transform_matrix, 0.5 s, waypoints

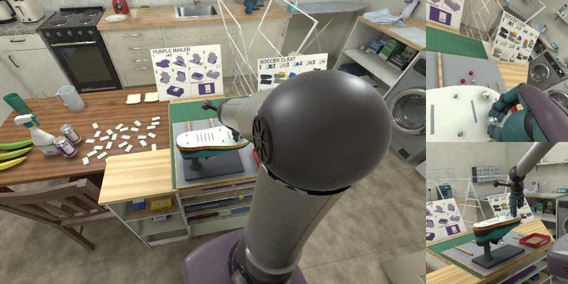R 454 -117 230, 0 1 -100, 62 -79 -1, 10, tips 15 34 124, 24 59 126, 6 58 125, -10 43 56, -22 42 51. Base. Camera 15 129 770, 62 -20 -76, -31 -95 0
matrix: 0.786 0.619 0.003 0.454 0.619 -0.786 0.014 -0.117 0.011 -0.009 -1.000 0.230; gripper: 0.010; thumb: 0.015 0.034 0.124; index: 0.024 0.059 0.126; middle: 0.006 0.058 0.125; ring: -0.010 0.043 0.056; little: -0.022 0.042 0.051
base: 0.000 0.000 0.000

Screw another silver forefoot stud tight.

matrix: 0.886 -0.465 -0.002 0.454 -0.465 -0.886 -0.001 -0.116 -0.001 0.002 -1.000 0.230; gripper: 0.000; thumb: 0.018 0.045 0.121; index: 0.022 0.051 0.123; middle: 0.006 0.054 0.123; little: -0.021 0.041 0.051
